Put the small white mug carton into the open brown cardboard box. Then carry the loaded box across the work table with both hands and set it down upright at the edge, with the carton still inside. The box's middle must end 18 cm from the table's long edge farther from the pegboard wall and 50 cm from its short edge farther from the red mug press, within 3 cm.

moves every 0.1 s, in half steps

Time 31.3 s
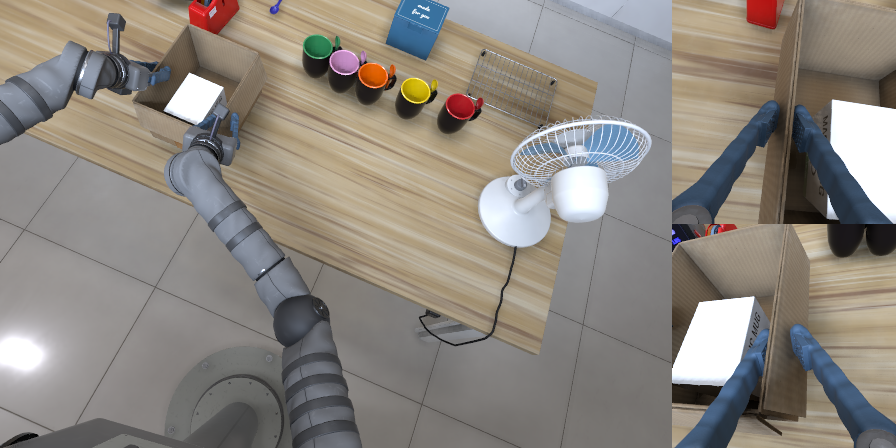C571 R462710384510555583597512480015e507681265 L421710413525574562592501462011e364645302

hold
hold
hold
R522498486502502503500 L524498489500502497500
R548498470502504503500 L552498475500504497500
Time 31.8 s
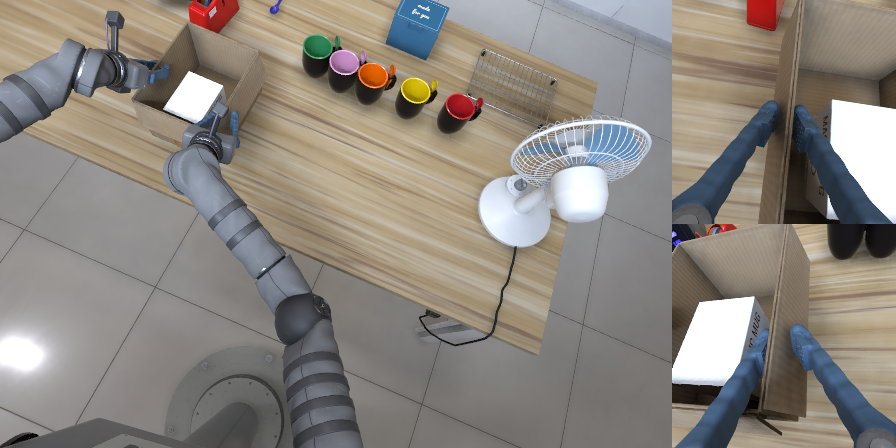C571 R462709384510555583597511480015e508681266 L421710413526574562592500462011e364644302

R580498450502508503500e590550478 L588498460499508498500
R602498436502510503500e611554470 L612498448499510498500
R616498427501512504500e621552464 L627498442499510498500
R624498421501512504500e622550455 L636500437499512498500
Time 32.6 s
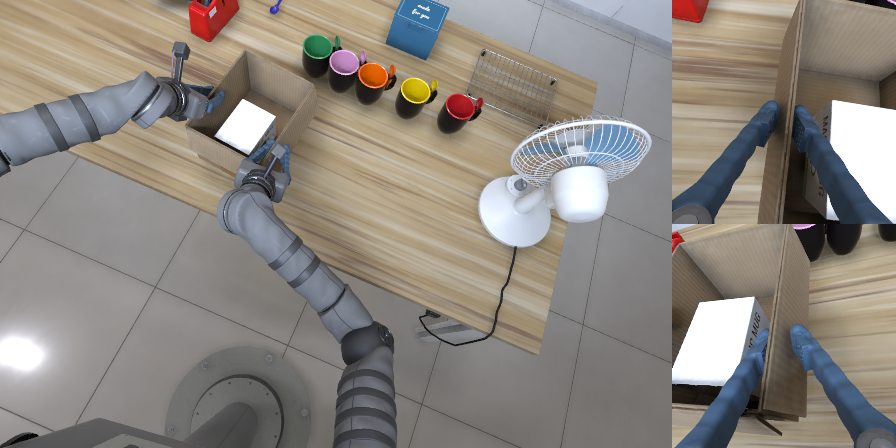C571 R495709364519554582595512470015e541694254 L457709397531574560588501453011e374643306

R628498420500512503500e609520435 L642500435498514497500
R628498420502512503500e607516432 L642498435499512498500
R628498420502512503500 L641498433499512498500
R628496420502512503500 L641498433500514497500
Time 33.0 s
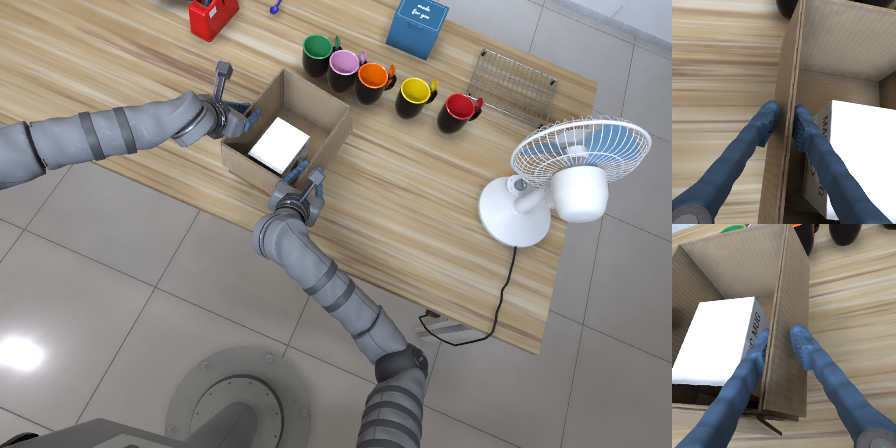C571 R514709351524555580593512465015e557697244 L478710387535574557585501447011e384644309

R627496422501512502500e597502419 L641498433499514496500e586502516
R627496422501512502500e596496418 L642498435499514496500
R627496422501512502500e595490413 L642498435499514496500
R627496422501512502500e590488407 L642498435499514498500
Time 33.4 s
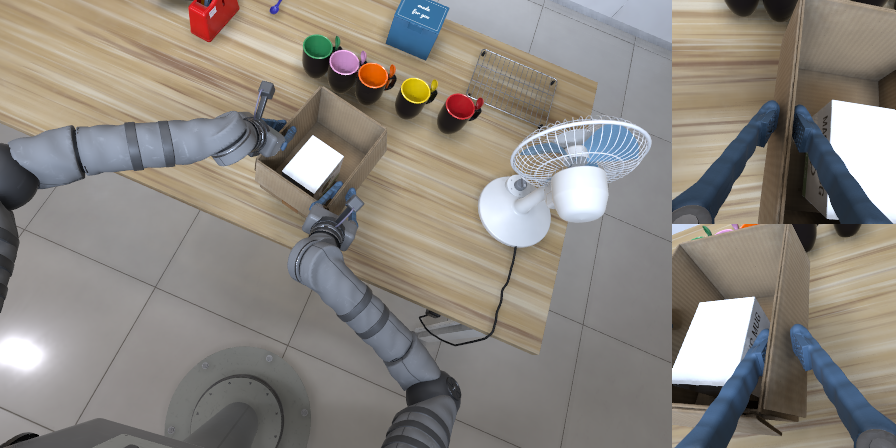C571 R533709339528555579590512459015e571697232 L499710377539574555581500442011e398644311

R627496422502512503500e586484402 L642498435500514497500
R627498422502512503500e584478399 L642498435500512497500
R625498423501512502500 L639498435500512497500
R622498425501512502500 L638500436500512497500
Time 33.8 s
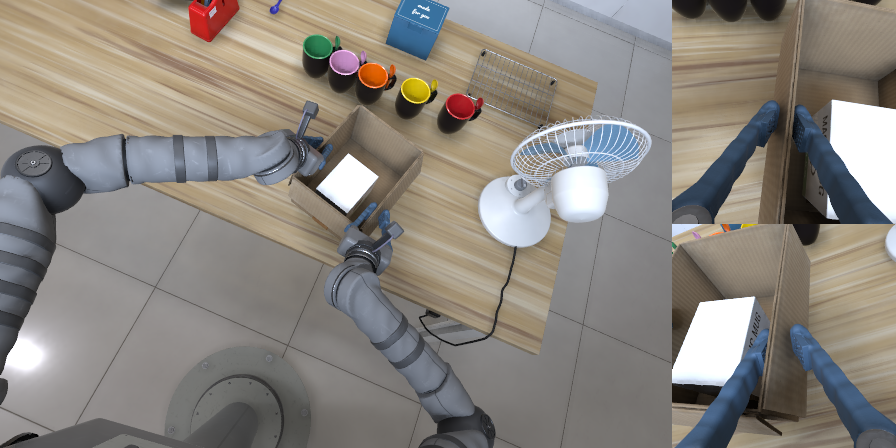C571 R552709327533554577588512454015e584694217 L521709367542574552578500437011e414644311

R611508431501510502500 L624510441499512498500
R596522441501510502500 L607524449
R570538456501508502500 L579540461500508497500
R546550472e515496448 L552552475
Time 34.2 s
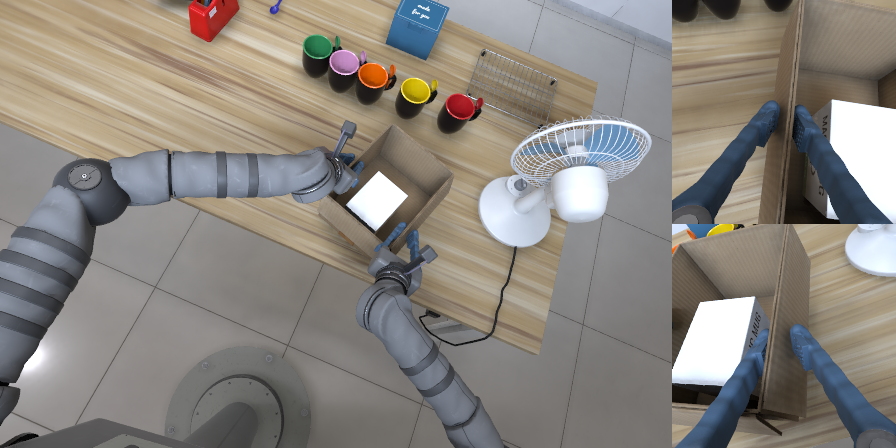C571 R567712318536555575585512450015e592690202 L538712359545574550574500433011e429647307

R523552484 L527554486
R511548494500502500540 L512550493500500500540
R503534498500500500540 L505534496500500500540
R500520500501500502540 L500520500500500500540
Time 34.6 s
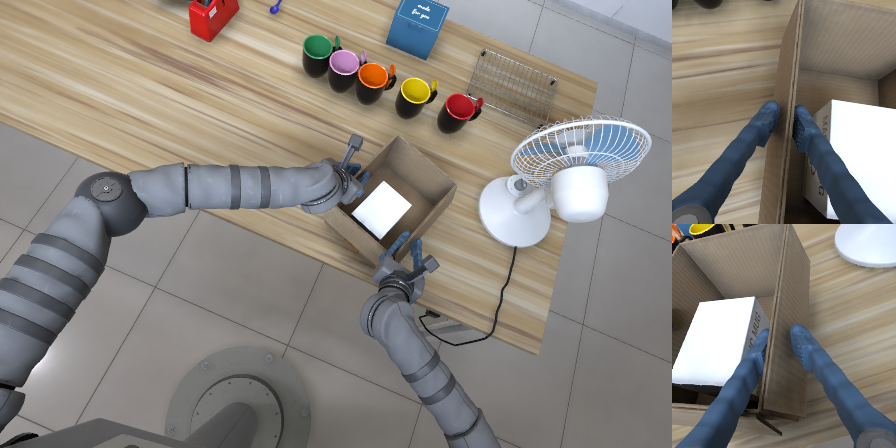C571 R570719316538554575585512449015e592691198 L542720357545574549574500432011e433652305

R500508500501500502540 L500508500500500500540
R499504498501502502537 L500502500500500500540
L500502500500500500534
hold
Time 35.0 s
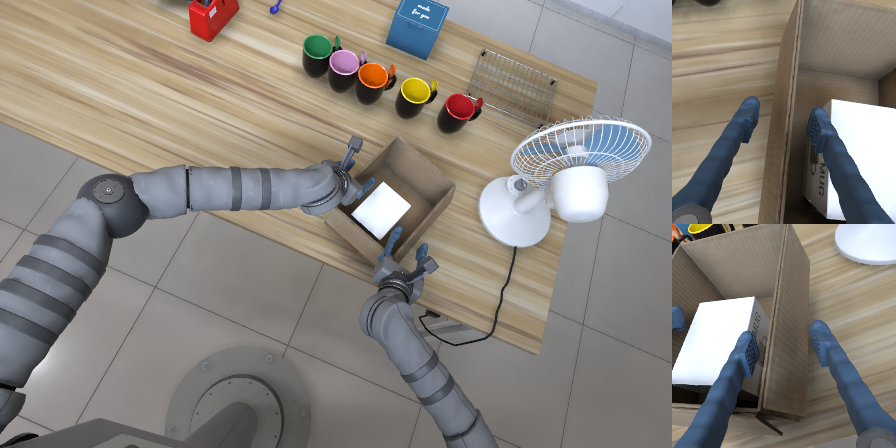C571 R570720316538554575585513448056e592692197 L542721357546574549574500432051e433653305

hold
hold
hold
hold
hold
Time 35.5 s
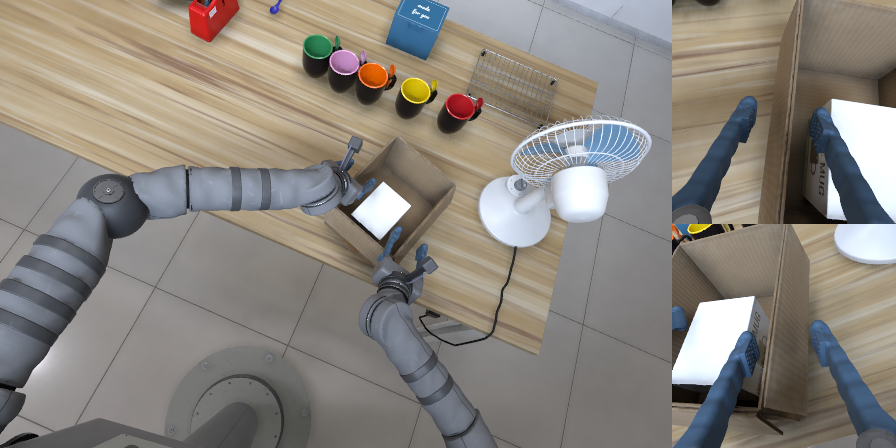C571 R570720316538554575585513448056e592692197 L542721357546574549574500432057e433653305

R500474497 L499472498
R498444494 L495442496
R493404485 L489402489
R485384471e533450523 L478382479
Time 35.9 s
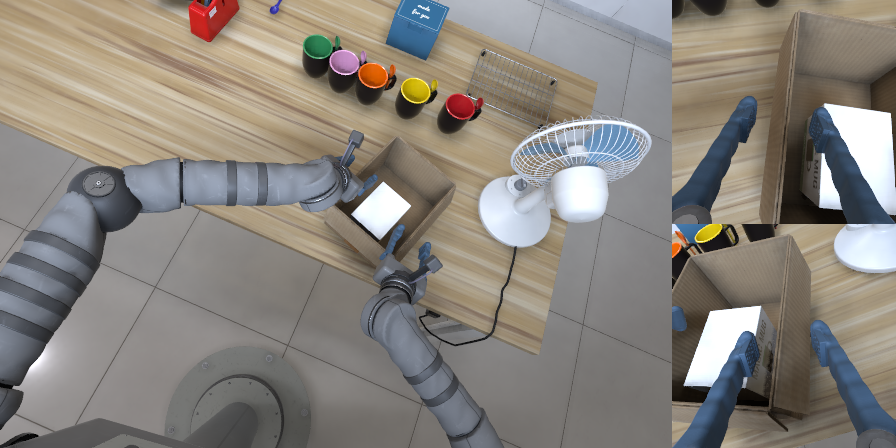C571 R570711315538554575585513448056e593690198 L541712356546574550574500432057e432649306

R476386453 L462386464
R468404436 L448404449
R467430435 L445432449
R471452444 L453452456
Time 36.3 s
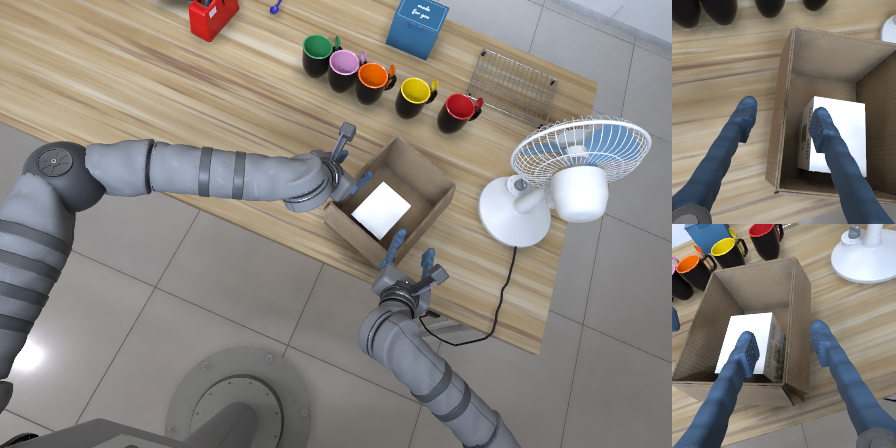C571 R565697306538554575585513448056e598683200 L534698349546574550574500432057e423639310

R482472464 L469474471
R490488480497500500500 L482486484
hold
hold
